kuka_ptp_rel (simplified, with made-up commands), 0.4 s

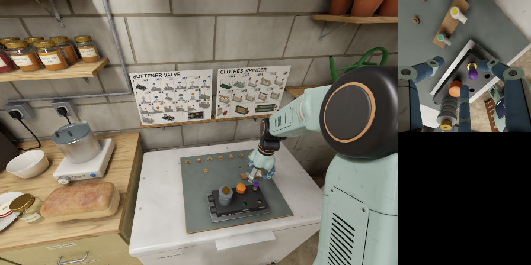R joints 14 19 111 2 43 158, 427 -111 132, 0 0 -100, -99 -12 0, 60, tips 0 -46 147, 29 17 147, -31 18 147. Torso joints 291. Base. Camera 56 197 704, 77 -12 -63, -15 -99 0

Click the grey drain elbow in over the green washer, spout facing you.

PTP_REL {A1 -0.38, A2 3.23, A3 -4.40, A4 0.35, A5 0.96, A6 1.90}
GRIP(32.0)
SET_thumb({thumb_x 0.0, thumb_y 17.0, thumb_z -0.9})
SET_index({index_x -4.8, index_y -3.2, index_z -0.8})
SET_middle({middle_x 7.9, middle_y -4.3, middle_z -0.8})
